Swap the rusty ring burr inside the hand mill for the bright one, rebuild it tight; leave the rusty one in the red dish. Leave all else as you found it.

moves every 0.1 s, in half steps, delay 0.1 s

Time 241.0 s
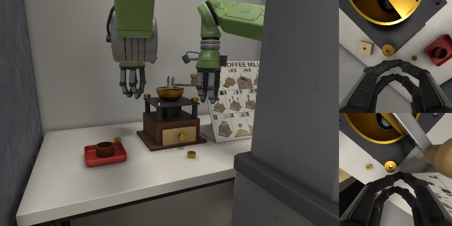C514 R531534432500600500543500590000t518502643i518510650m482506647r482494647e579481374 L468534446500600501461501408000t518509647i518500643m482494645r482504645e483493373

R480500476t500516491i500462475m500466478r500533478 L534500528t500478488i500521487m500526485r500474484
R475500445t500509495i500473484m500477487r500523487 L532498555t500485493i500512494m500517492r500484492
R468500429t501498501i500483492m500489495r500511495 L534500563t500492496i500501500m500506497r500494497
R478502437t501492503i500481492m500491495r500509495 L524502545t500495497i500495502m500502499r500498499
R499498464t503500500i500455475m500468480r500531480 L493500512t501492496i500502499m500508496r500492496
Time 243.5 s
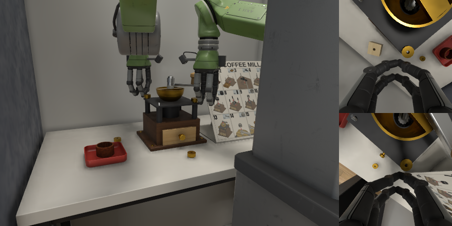C514 R528534422500600500543500590000t518501643i518509649m482505647r482495647e584481370 L473534458500600500461500408000t518509647i518498643m482493646r482504646e483488384

R502498504t500496501m500496497 L496498491
R521498539i500493497m500496498r500504498 L484498457
R533498572i500494497m500496498 L474500423
R518500567 L487500426
R491498537t500498501 L510500457
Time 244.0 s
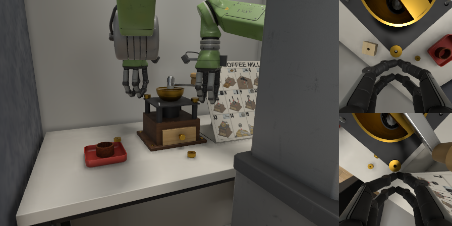C514 R532534432500600500543501590000t518497643i518508648m482506646r482493646e580481373 L469534448500600501461500408000t518509647i518497644m482493646r482506646e483493374

R475498492 L523498505
R472500457m500497498r500504498 L528500543
R471502436t500500499i500489495m500492496r500509496 L531498564i500497502r500497499
R470502430t501501498i500475486m500480488r500520488 L533502560
R485496451t502501499i500462476m500471480r500529480 L513504529t500494498
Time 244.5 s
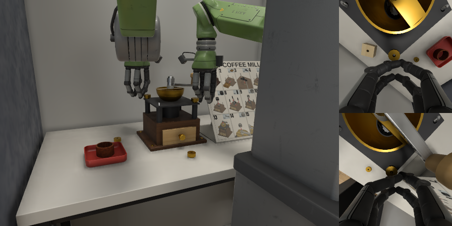C514 R528534427501600501544499590000t516510635i518515650m482506646r482494646e582482372 L474533455499600500461499408000t517513648i518500643m482493646r482506646e484489382

R508498486t501504499i500456474m500467480r500531480 L480500495t502485493i500509495m500514493r500485493
R524498526t500507498i500454474r500531481 L454498453t501480490i500523486m500525486r500474485
R528498557i500463477m500471482r500529482 L456498426t501477487i500527482m500530481r500470480
R514498558m500471481r500530481 L485500432i500527483m500530482r500471481
R494498536t500511495i500464476m500470481r500531481 L515500464t500478488i500528483
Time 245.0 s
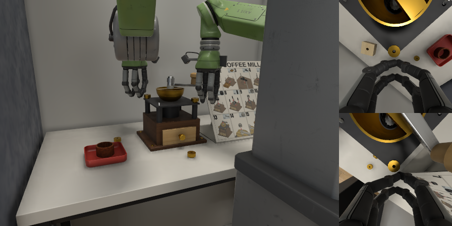C514 R531534431500600500543500590000t518504640i518510649m482504645r482495645e580481373 L468534448500600501461501408000t518506645i518497644m482494645r482504645e482493374

R482500496 L531500510
R476500459t500511495i500463476 L533500546t500484492i500520489m500521488r500478488
R472500438t500506498i500471483m500478487r500523487 L532498562t500490495i500509495m500512494r500488494
R472500434t500496503i500478490m500487494r500514494 L532502559t500494497i500495502m500502499r500498499
R489494453t502496503i500463482m500477487r500524487 L515504533t500493497i500493503m500502499r500498499
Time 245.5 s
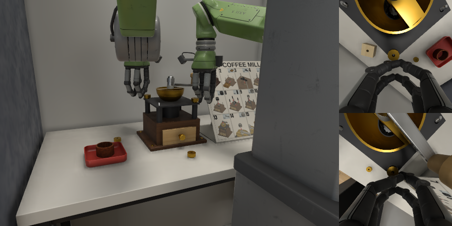C514 R528534427501600501544499590000t516514635i518517651m482505646r482495646e582482372 L474533455499600500461500408000t518511647i518503642m482494645r482505646e484489382

R510498487t502501499i500454473m500469480r500530480 L482502498t501493497i500499500m500507497r500493497
R526498527t501508495i500452472m500466479r500533479 L455500454t501498499i500497501m500503499r500497499
R528498557t500492504i500493497m500501501r500500501 L457498425
R512498557 L485498432i500498501m500502499
R494500536t500500501i500482491m500488494r500513494 L514500462
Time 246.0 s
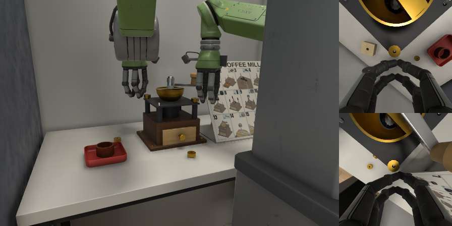C514 R531534431500600500543500590000t518502643i518510650m482505647r482493647e580481373 L468534448500600501461501408000t518509647i518496644m482493646r482506646e482493374

R482500496t500513493i500465478m500471482r500530481 L530500509
R476500462t500516491i500464477m500469480r500532480 L533500546r500497498
R472500438t500506496i500475486m500480489r500520489 L533498565
R470502430t500495502i500483492m500490495r500510495 L531502561i500492504m500503499
R485498451t502494503i500472487m500484491r500516491 L513504536t500492497
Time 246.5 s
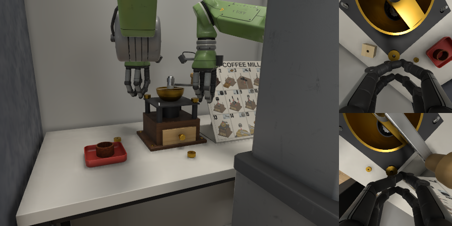C514 R528534427501600501544499590000t516512637i518517650m482505646r482495646e582482372 L474533455499600500461499408000t518515648i518504640m482492646r482506645e484489382

R509498489t502505497i500452472m500466478r500533478 L488500512t501483493i500506497m500514493r500486493
R527498528t501512492r500534478 L476498497t501480489i500521487m500526485r500475485
R530498558t500491504i500493497m500500501r500500501 L484498495t500478487i500527482m500530481r500470481
R514498558 Lt500500501i500497503m500500502r500501502
R494500536t500506497i500473485m500479488r500522488 Lm500500502
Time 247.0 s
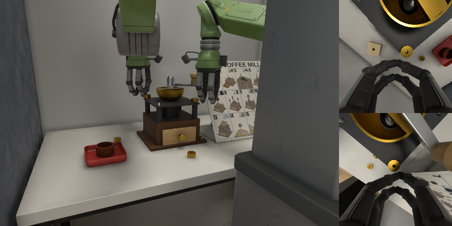C514 R532534431500600500543500590000t519501643i518510650m482506647r482493647e580481373 L472534458500600500461500408000t518507645i518497643m482494645r482504645e483488383

R480500495t500517490i500462475m500467477r500534477 Lt500499501m500501501
R474500458t500519489m500467478r500533478 Lt500500499i500499500m500502499r500498499
R470498435t500511494i500472484m500477486r500524486 Lt500491496i500512494m500514493r500485493
R469500427t500499500i500480490m500487493r500514493 Lt500483490i500523486m500525485r500474484
R486498447t501491504i500480492m500491495r500510495 Lt500482490i500524485m500527484r500473483
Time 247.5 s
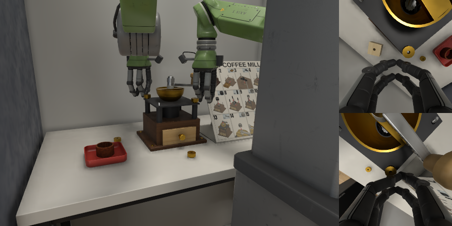C514 R528534428500600501544499590000t517510638i518515650m482505646r482495647e582482372 L474534459499600500461499408000t518507646i518496645m482494646r482505646e483488384

R507500485t501503499i500461481m500473485r500526485 L491498492t500490495i500514492m500517491r500483491
R524500529t501512493i500452472m500465478r500534478 Lt500498499i500504498m500506497r500494497
R533500565i500463476m500469479r500531479 Lt500500499i500500499m500503499r500497499
R520500564t500514491i500466477m500470480r500530480 Lt500500499i500500499m500503498r500497498
R498500538i500465476r500531480 Li500501500m500503498r500497498
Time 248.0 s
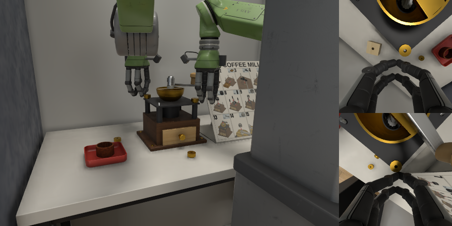C514 R531534431500600500543500590000t518502643i518508649m482504646r482495646e580481373 L472534457500600500461500408000t518508646i518495645m482493646r482506646e483488383

R481498493t500515491i500464475m500469479r500532479
R473498455
R468498434t500509495i500472483m500477486r500524486 Lt500491496i500513494m500514493r500486493
R469500427t501499500i500480490m500487493r500514493 Lt500483491i500523486m500524485r500475485
R482498445t502498500i500470485m500482489r500520489 Lt500489495i500515492m500517491r500483491
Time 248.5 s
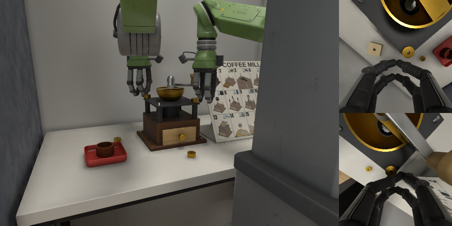C514 R528534427500600501544499590000t516509638i518515650m482505646r482495647e582482372 L474534459500600500461500408000t518507645i518496645m482494645r482505645e483488384

R501500472t501508495i500453473m500466478r500533478 Lt500497499i500504498m500506497r500494497
R504500486t500510494i500450471 Lt500501500i500499500m500501500r500499499
Ri500463476m500470480r500531480 Li500499500m500501500r500499499
Ri500463475m500470479r500531479 Lm500501499r500499499
Rr500532479 Lt500496498i500506497m500506496r500493496
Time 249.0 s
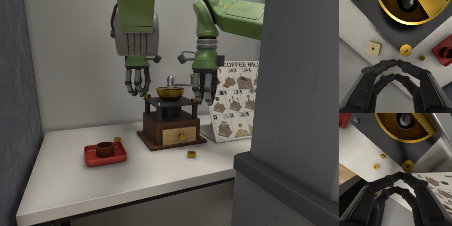C514 R527534422500600500543500590000t518504641i518510649m482504646r482495646e584481370 L472534458500600500461500408000t518508645i518494645m482493645r482506645e483488383

Lt500488493i500517490m500518489r500482489
Rt500509495i500467479m500473483r500528483 Lt500481489i500526483m500527482r500473482
Rt500503499i500476487m500483490r500519490 Lt500488494i500517490m500518490r500482489
Rt500496502i500487493m500493496r500508496 Lt500495498i500507497m500508496r500492496
Rt500493503i500492496m500498498r500503498 Lt500502501i500498501m500498501r500501501
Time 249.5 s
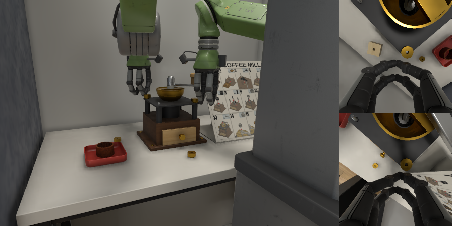C514 R528534422500600500543500590000t518503641i518510650m482505646r482495647e584481370 L473534458500600500461500408000t518507644i518496643m482494643r482505644e483488383

Lt500502501i500498501r500501501
R501500498t500494502 Li500498501
Ri500493496 Lt500496498i500505498m500506497r500494497
Rt500495502 Lt500487493i500518490m500518490r500482489
Ri500494497 Lt500481489i500526483m500526483r500474482
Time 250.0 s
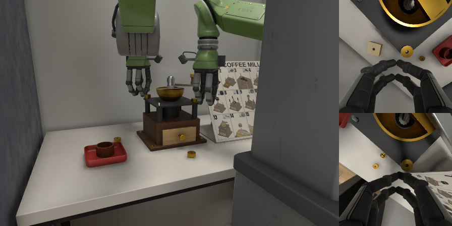C514 R528534422500600500543500590000t518500641i518508649m482506646r482494646e584481370 L473534458500600500461500408000t518508645i518495644m482493644r482505644e483488383

Rt500495502 Lt500487493i500519489m500519489r500482488
Ri500495497 Lt500495498i500509496m500509496r500492496
Ri500495498r500503498 Lt500502501i500498501m500498501r500502501
Ri500496498m500497498 Lt500503501i500497502m500497502r500503502
Rt500493503i500502501m500505501r500495501 Lr500502501
Rt500490501i500497499m500501499r500500499 Lt500500499i500500499m500501500r500499500
